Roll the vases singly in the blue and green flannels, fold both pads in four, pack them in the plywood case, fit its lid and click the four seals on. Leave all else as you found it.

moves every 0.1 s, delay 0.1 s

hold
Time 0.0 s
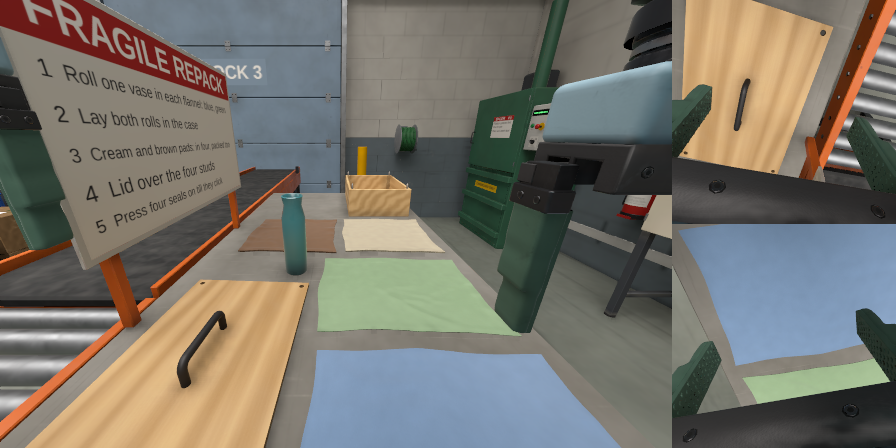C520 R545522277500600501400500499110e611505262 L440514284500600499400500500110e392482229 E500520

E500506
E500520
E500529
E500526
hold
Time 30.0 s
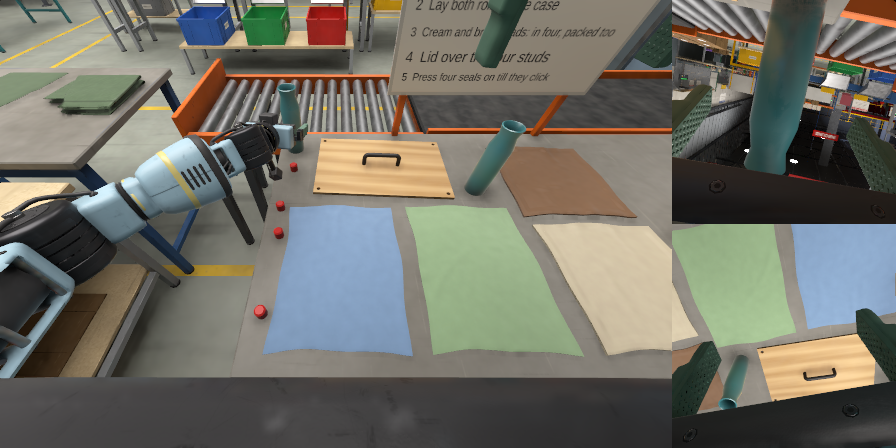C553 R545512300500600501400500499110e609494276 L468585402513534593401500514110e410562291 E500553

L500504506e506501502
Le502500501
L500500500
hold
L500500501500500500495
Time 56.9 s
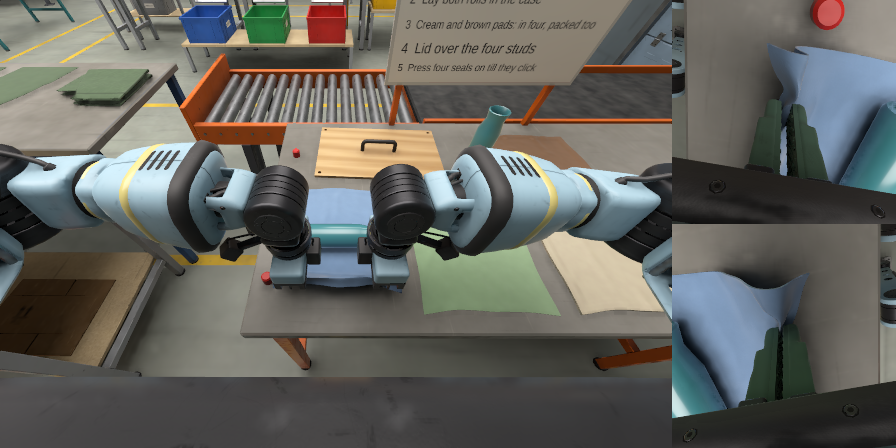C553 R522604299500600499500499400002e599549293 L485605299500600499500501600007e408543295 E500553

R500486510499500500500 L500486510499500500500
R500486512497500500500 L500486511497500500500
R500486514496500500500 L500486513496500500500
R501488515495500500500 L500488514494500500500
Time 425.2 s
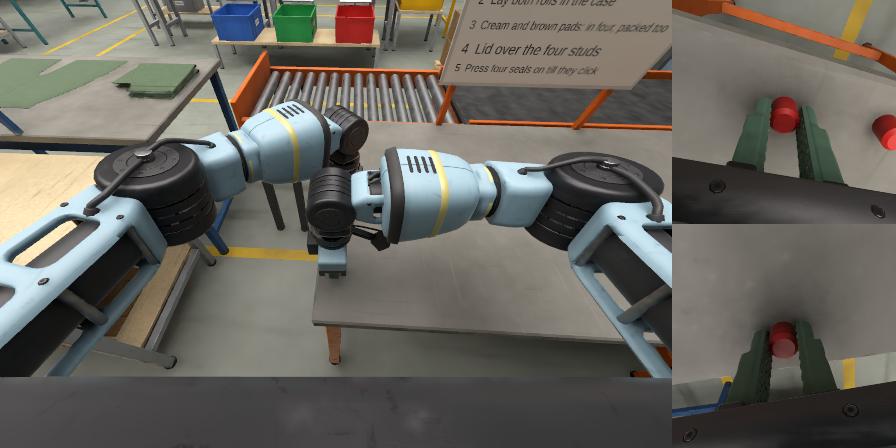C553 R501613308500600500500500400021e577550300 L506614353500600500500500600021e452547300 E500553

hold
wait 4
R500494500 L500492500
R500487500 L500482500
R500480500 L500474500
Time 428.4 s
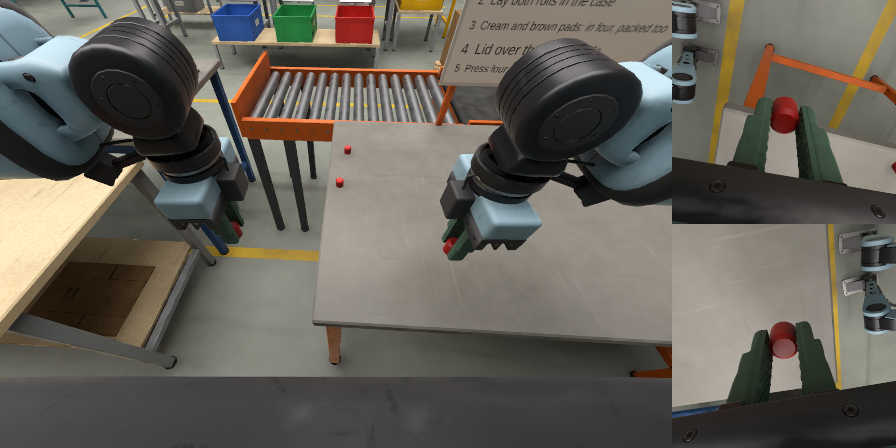C553 R547573297500600499500499400020e621530281 L463572301500600500500500600021e389523283 E500553

R508496496 L496499486
R504498498 L498500493
R501500500499500500500
R500500500
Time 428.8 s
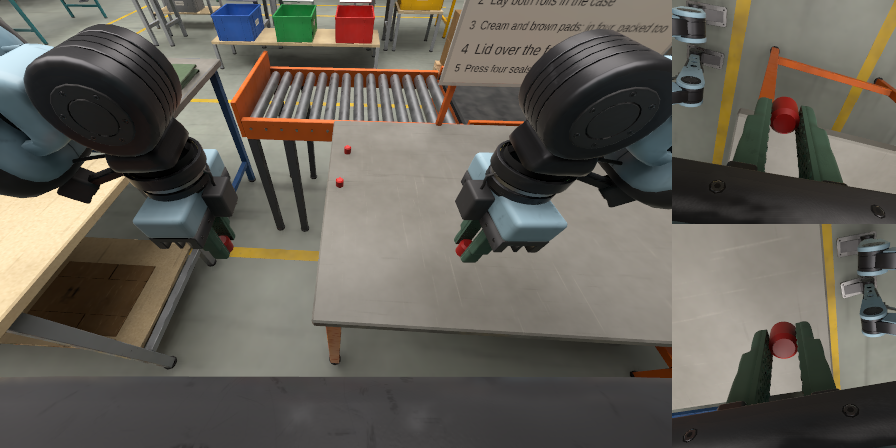C553 R550571296500600499500499400020e624529278 L462571296500600499500501600021e387523281 E500553

R500500500
hold
hold
B500498500
B500497500
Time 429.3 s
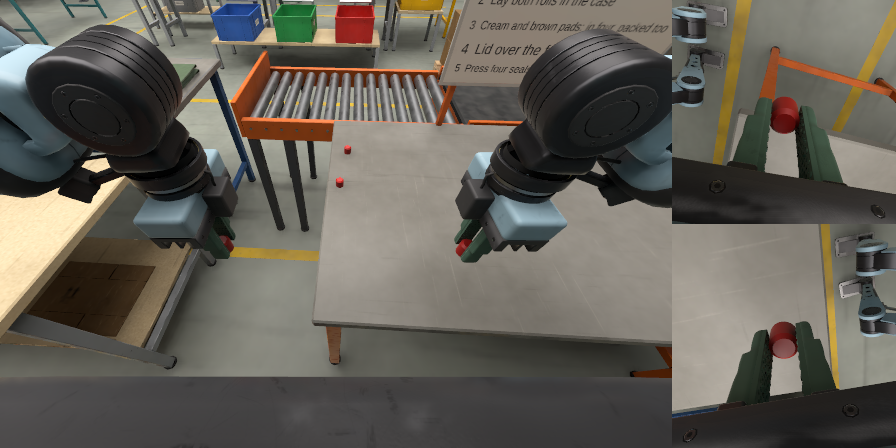C553 R550571296500600498500498400020e624529278 L462572296500600499500501600021e387523281 E500553

B500495500
B500494500
B500493500
B499491500
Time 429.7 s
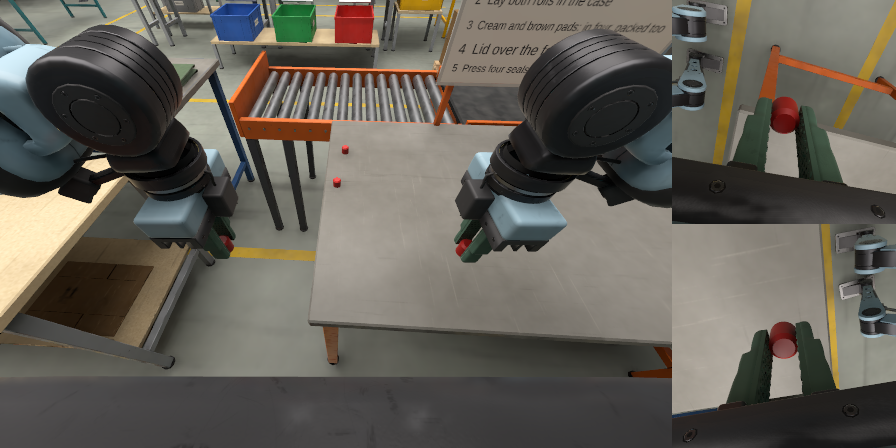C553 R550571296500600498500498400020e623529278 L462572296500600499500501600021e386523281 E500553

B499490500
B500489500
B500487499
B499486499
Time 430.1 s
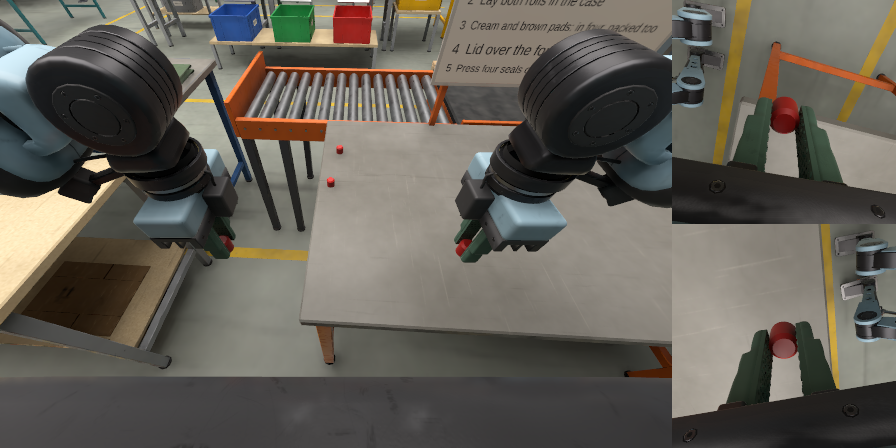C553 R550571296500600498500498400020e623529278 L462572296500600499500501600021e386523281 E500553

B499485500
B499484500
B499482500
B500481500
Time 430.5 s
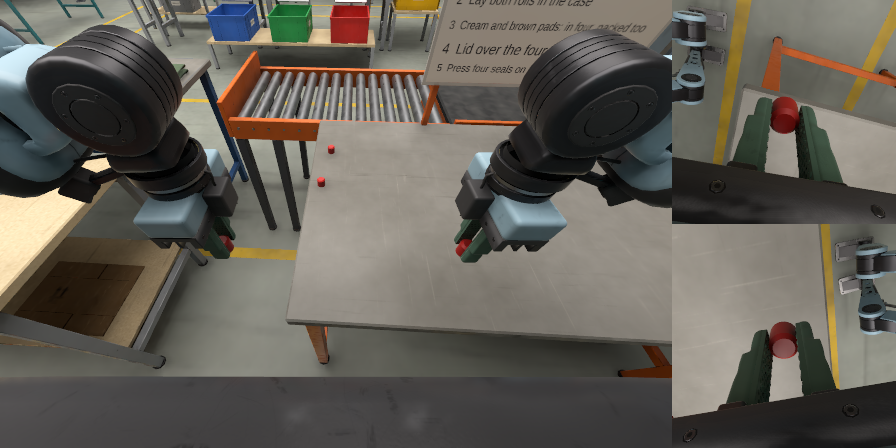C553 R550571296500600498500498400020e623529278 L462572296500600499500501600021e386523281 E500553

B500480499
B499479499
B499477500
B499476500
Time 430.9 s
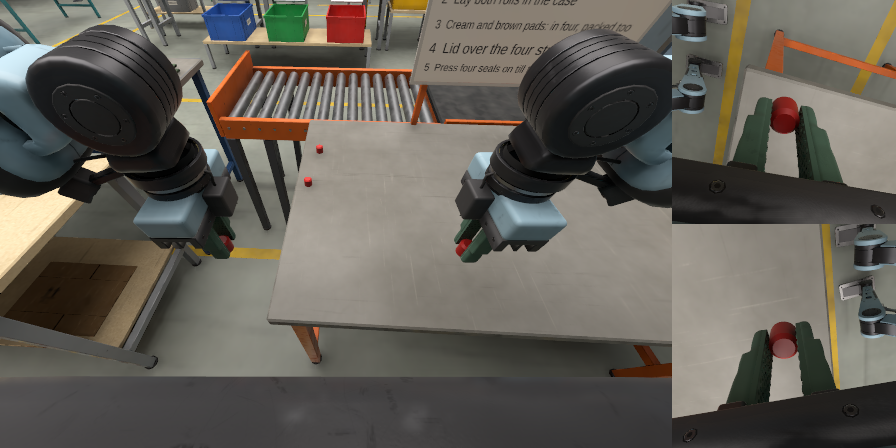C553 R550571296500600498500498400020e623529278 L462572296500600499500501600021e386523281 E500553

B499475499
B499475499
B499474500
B499472500
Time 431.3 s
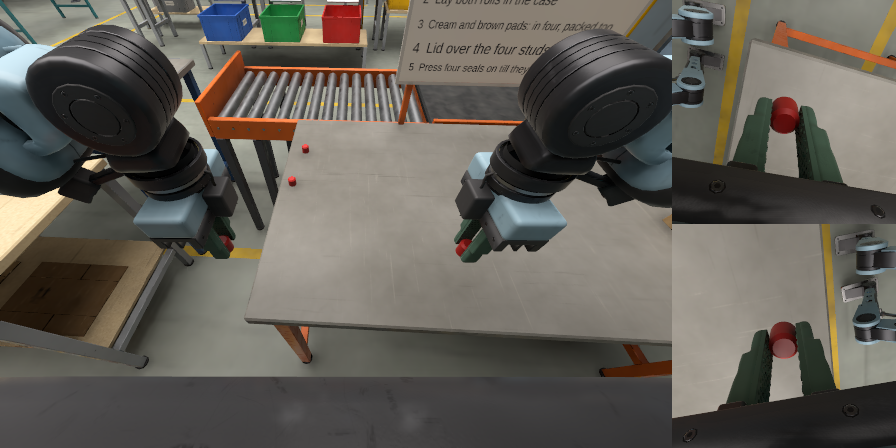C553 R550571296500600498500498400020e622529278 L462572296500600499500501600021e385523281 E500553

B499471499
B499471499
B499470500
B499468500
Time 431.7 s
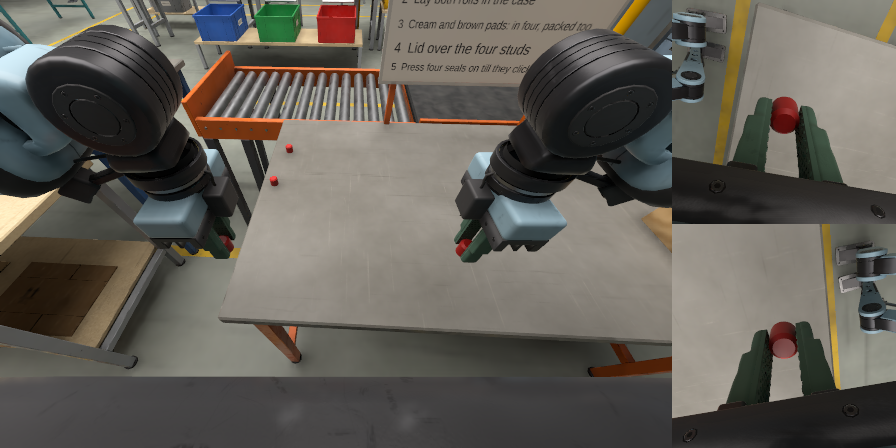C553 R550571296500600498500498400020e622529278 L462572296500600499500501600021e385523281 E500553

B498468499
B498467499
B499466499
B499466500
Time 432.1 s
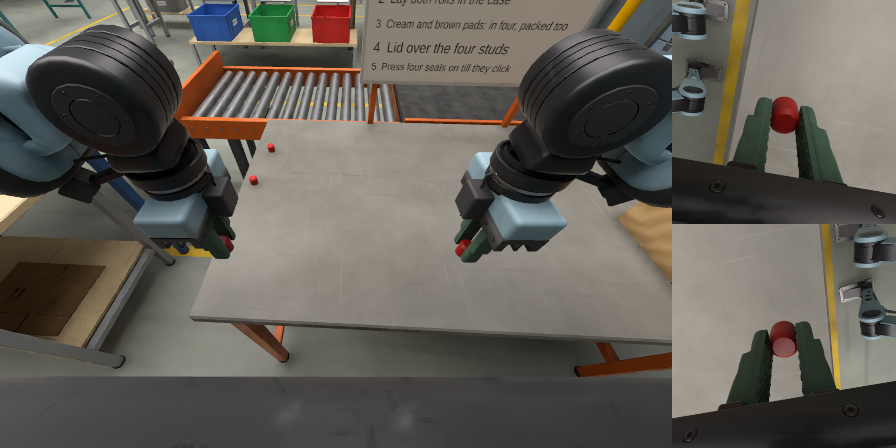C553 R550571296500600498500498400020e624529278 L462572296500600499500501600021e387523281 E500553

B499465500
B498464499
B498463499
B499463499
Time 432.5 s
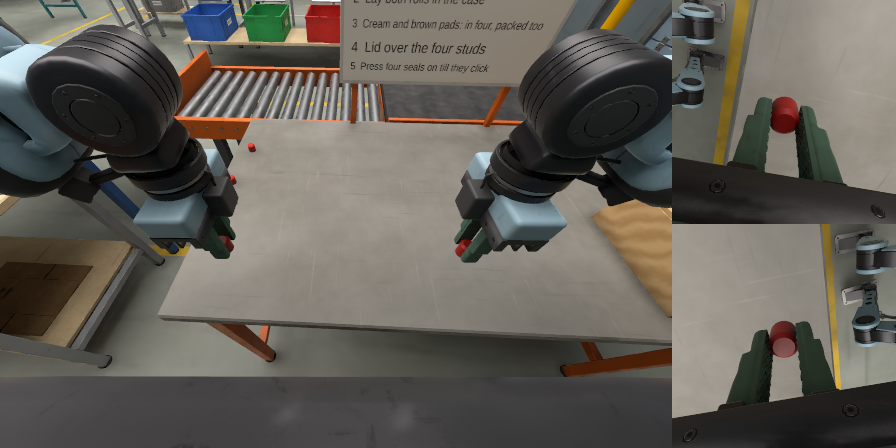C553 R550571296500600498500498400020e622529278 L462572296500600499500501600021e385523281 E500553

B499463499
B498462499
B498461500
B499461500
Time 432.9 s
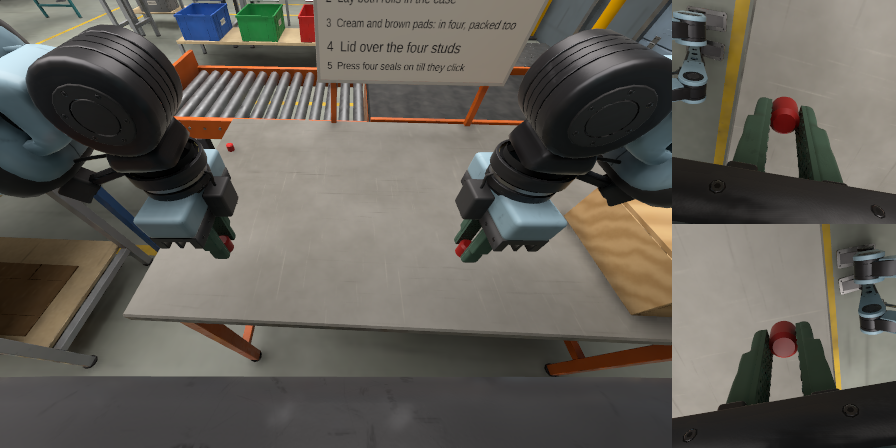C553 R550571296500600498500498400020e624529278 L462572296500600499500501600021e387523281 E500553

B499461499
B498460499
B498459499
L501499499 B499460499
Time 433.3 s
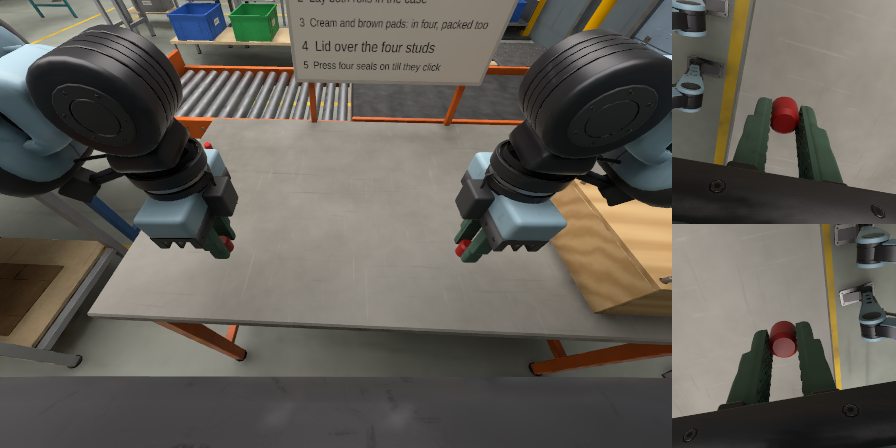C553 R550571296500600498500498400020e622529278 L462572296500600499500501600021e385523281 E500553

B499460499
B498459500
B498460500
B498460499
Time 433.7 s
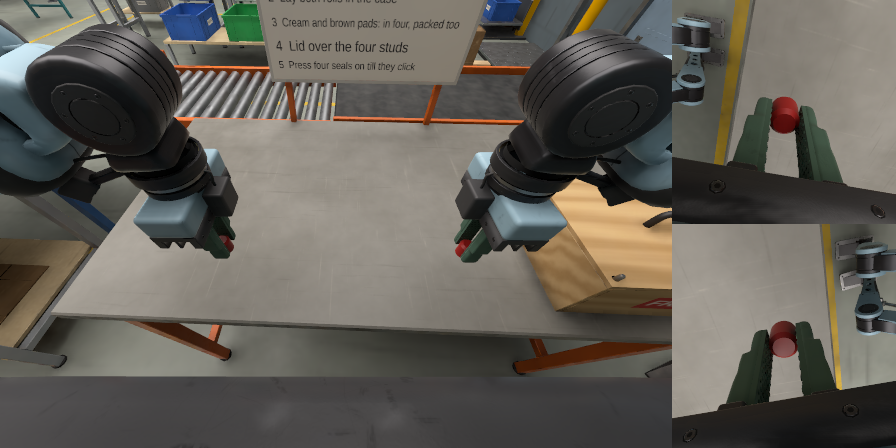C553 R550571296500600498500498400020e622529278 L462571296500600499500501600021e385523281 E500553

B499459499
B499459499
B498459499
B498460499
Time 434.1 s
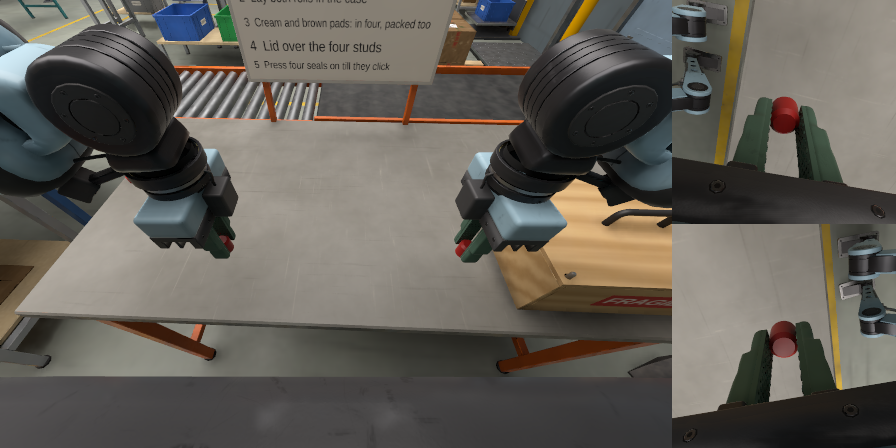C553 R550571296500600498500498400020e622529278 L462572296500600499500501600021e385523281 E500553

B498459500
B499459500
B499461499
B498461499
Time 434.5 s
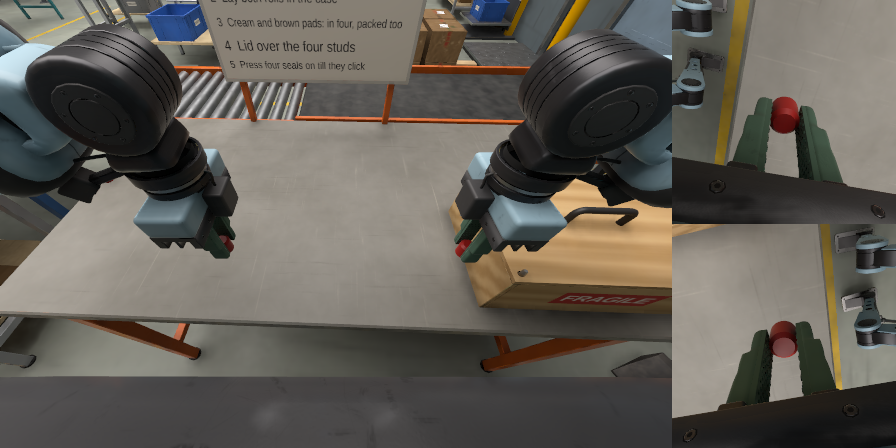C553 R549571296500600498500498400020e621529278 L462571296499600499500501600021e384523281 E500553

B498461499
B499461499
B499462499
B498462500
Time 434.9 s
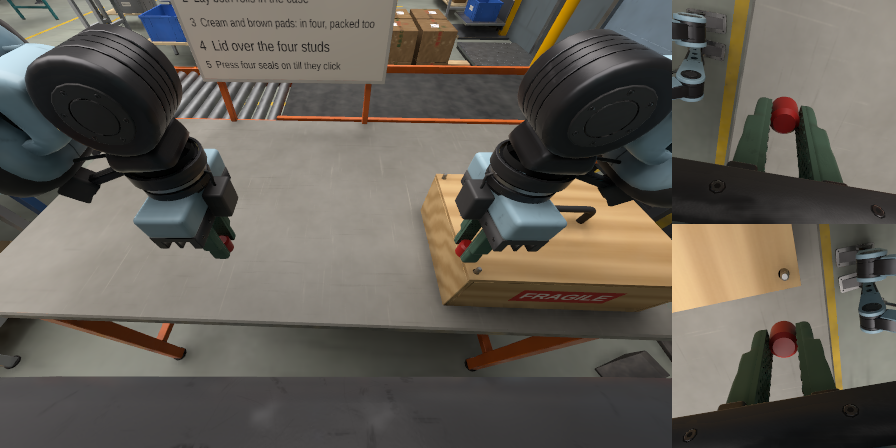C553 R549571296500600498500498400020e621529278 L462571296499600499500501600021e384523281 E500553

B498463500
B499464499
B499464499
B499464499
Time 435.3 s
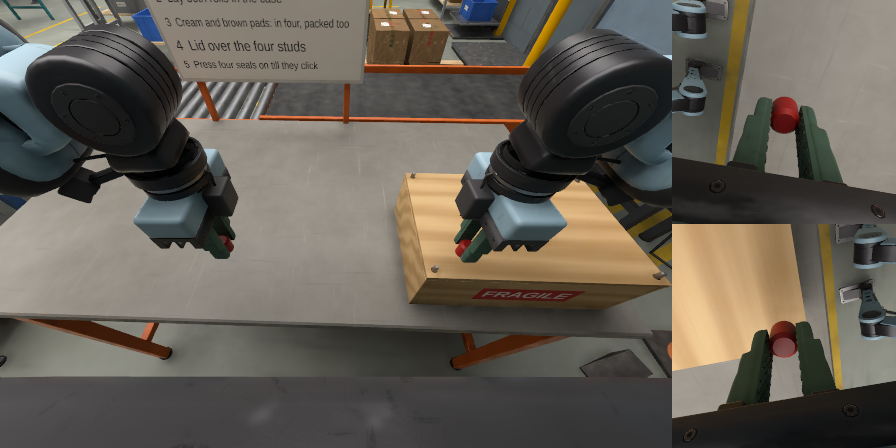C553 R550571296500600498500498400020e622529278 L462571296499600499500501600021e385523281 E500553

B498465499
B498466499
B499467500
B499467500
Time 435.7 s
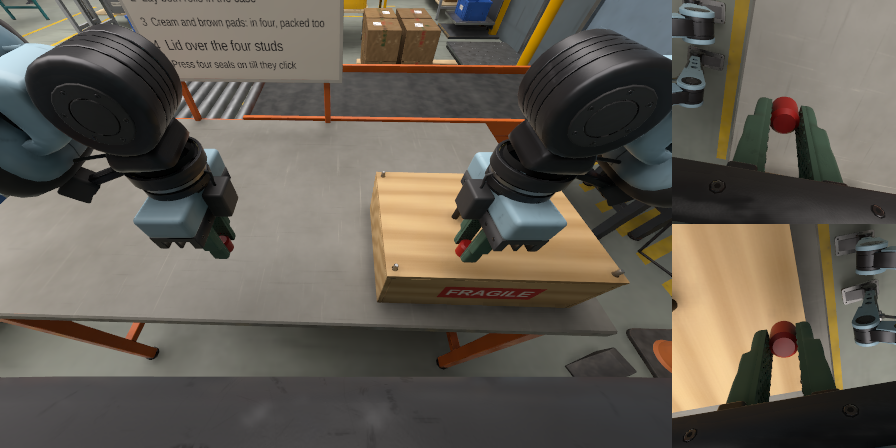C553 R550571296500600498500498400020e622529278 L462571296499600499500501600021e385523281 E500553

B499468500
B499469499
B499470499
B499471499
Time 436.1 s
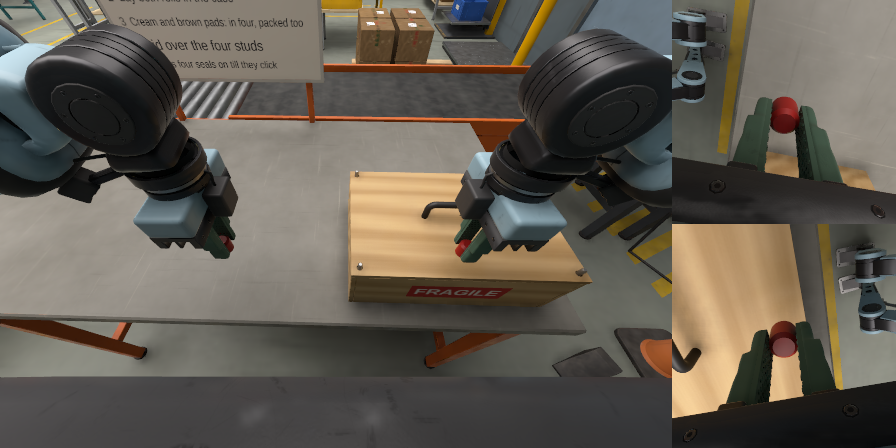C553 R550571296500600498500498400020e622529278 L462571296500600499500501600021e385523281 E500553

B499472500
B499473500
B499474500
B499475499
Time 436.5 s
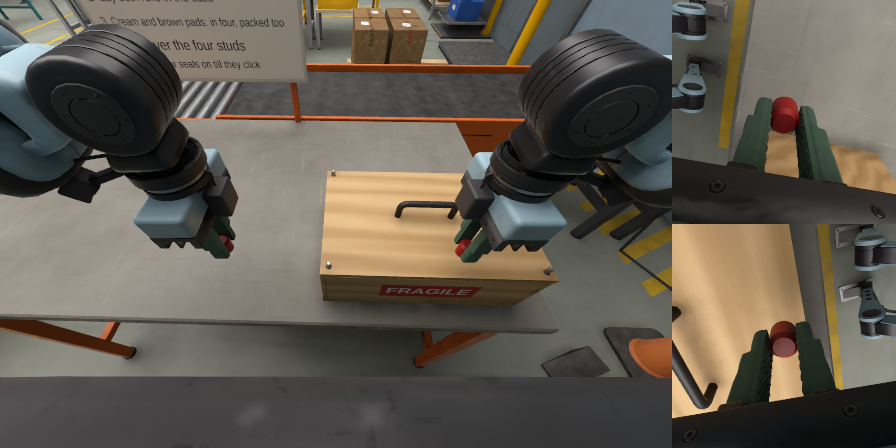C553 R550571296500600498500498400020e622529278 L462571296499600499500501600021e385523281 E500553

B499476499
B499478499
B499478500
B499479500
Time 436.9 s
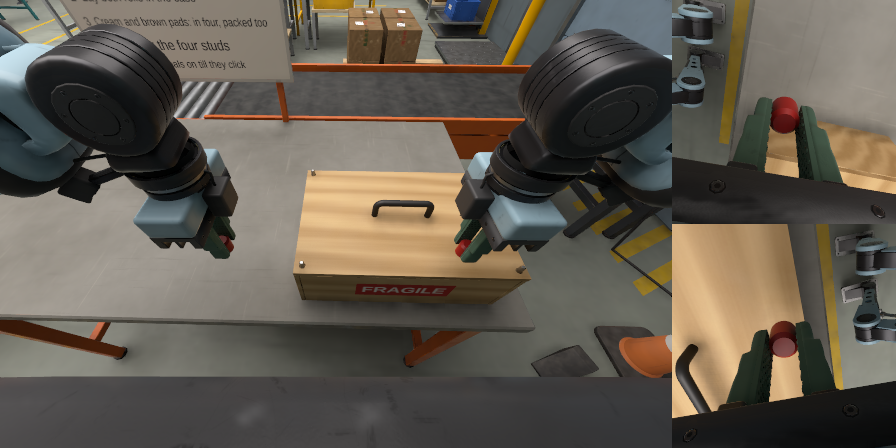C553 R550571296500600498500498400020e623529278 L462571296499600499500501600021e385523281 E500553

B499481500
B499482500
B499483500
B500484499
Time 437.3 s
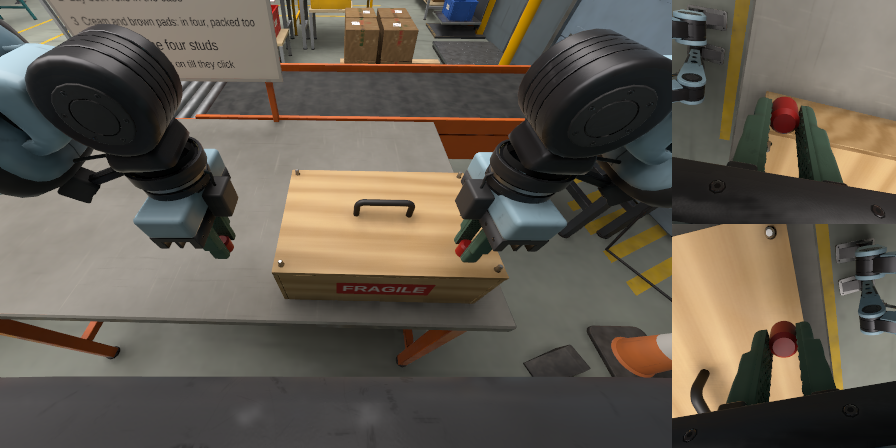C553 R550571296500600498500498400020e623529278 L462571296500600499500501600021e386523281 E500553

B500486499
B499487500
B499488500
B500490500
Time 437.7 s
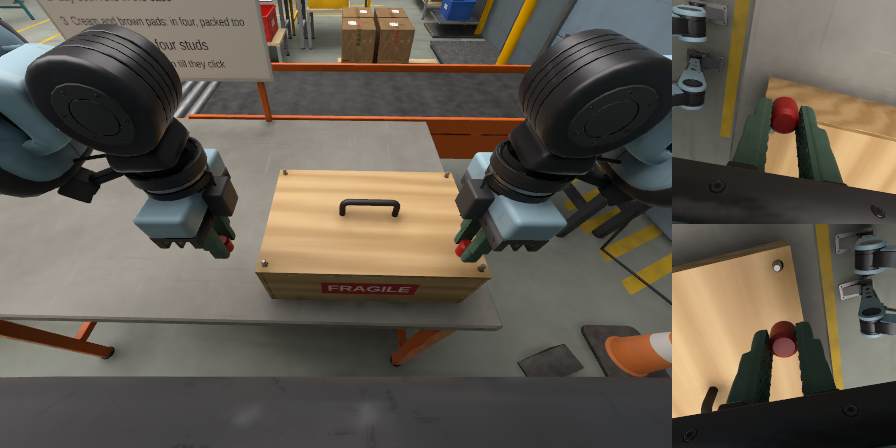C553 R550571296500600498500498400020e623529278 L462572296500600499500501600021e386523281 E500553

B500491500
B500492500
B500493500
B499495500
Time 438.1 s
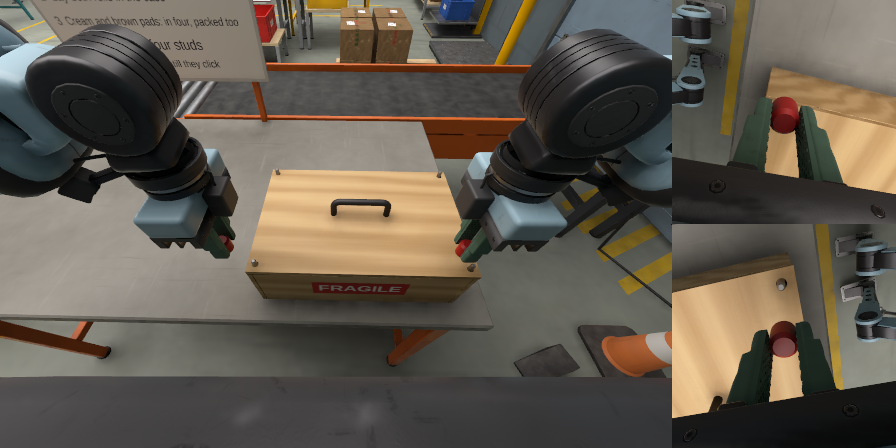C553 R550571296500600498500498400020e623529278 L462571296500600499500501600021e386523281 E500553

B499496500
hold
B500499500
hold
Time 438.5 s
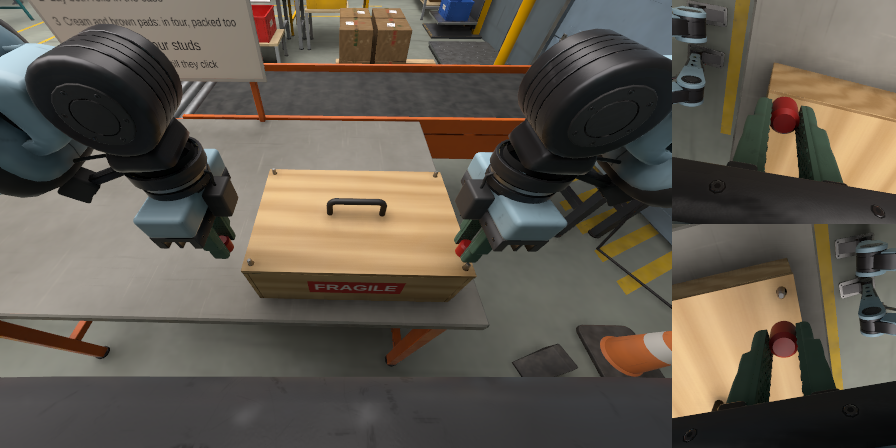C553 R550571296500600498500498400020e624529278 L462571296499600499500501600021e387523281 E500553

hold
R502500500 L502500500
R503501499 L504501500
R505501499 L506501499
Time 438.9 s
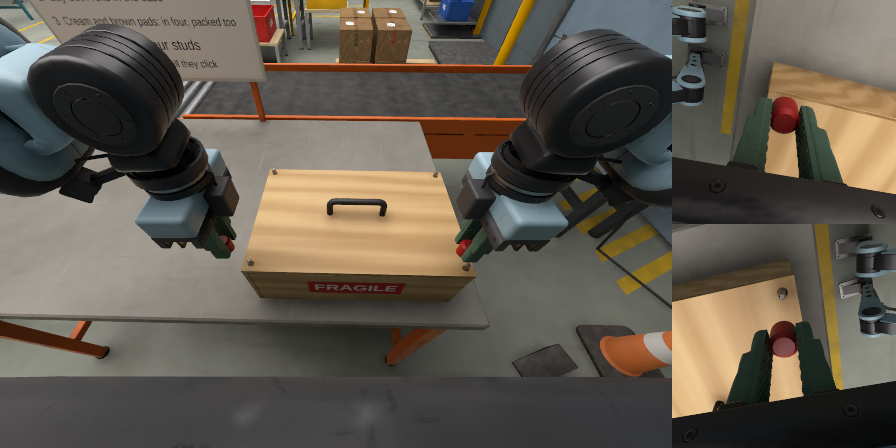C553 R550571296500600498500498400020e624529277 L463572296500600499500501600021e388523281 E500553

R506501499 L507501499
R507501499 L508501499
R507501499 L508501499
R506501500 L506501500
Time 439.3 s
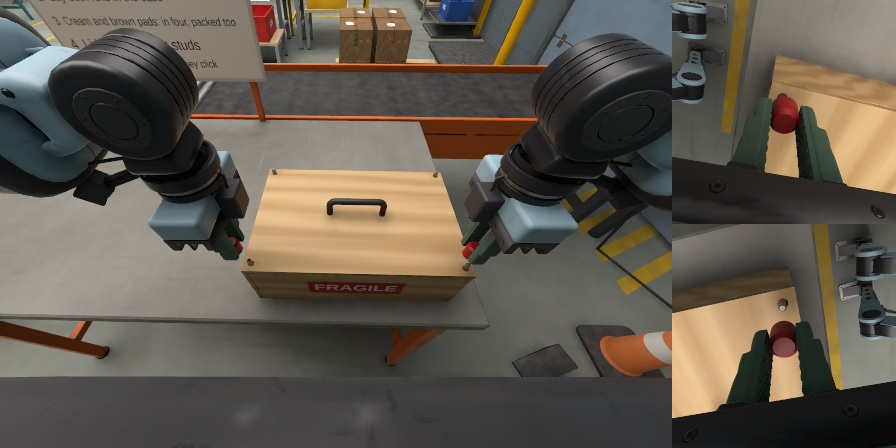C553 R553572295500600498500498400020e626530276 L465572296499600499500501600021e390523283 E500553

R505501500 L505501500
R503501499 L504501499
R502500499 L503500499
R501500500 L501500500
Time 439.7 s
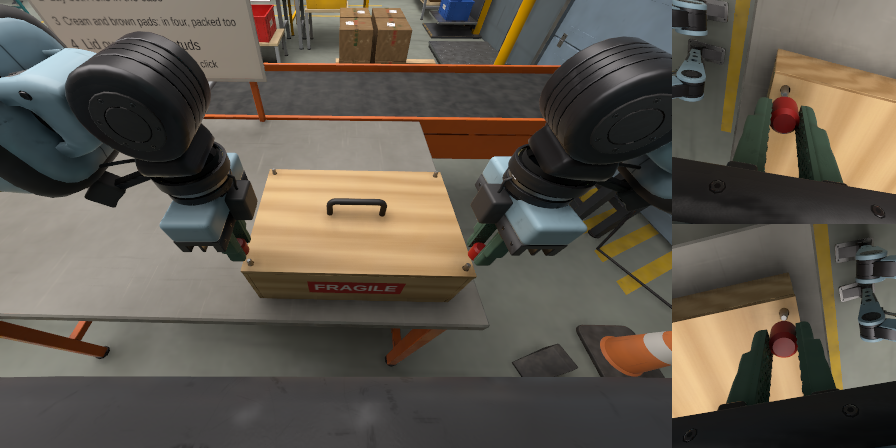C553 R555572295500600498500498400020e628530274 L467572295499600499500501600021e392523285 E500553

hold
hold
R500503500 L500503500
R500505500 L500506500
R500508500501500500500 L500509500
